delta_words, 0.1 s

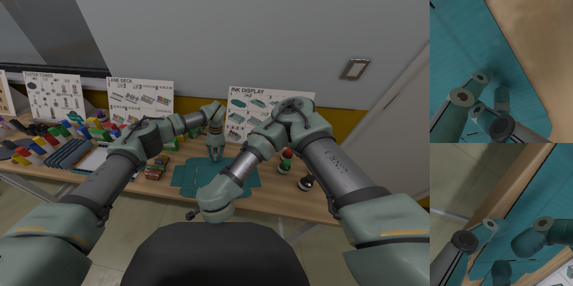R 2 546 245, 0 91 42, 0 -42 91, 9, tips 0 0 147, 17 9 108, -16 9 108. L 3 540 460, 0 99 -11, 1 11 99, 30, tips 0 -34 130, 13 -12 155, -16 -8 156. Base. Head 0 44. Camera 1414, 0 70 72, 100 0 0

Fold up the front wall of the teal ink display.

R right 0 tipaway 0 open 1t500500500i500500500m500500501 L left 1 down 12 tipaway 0 close 1t500500500i500500500m500500500 B500500500
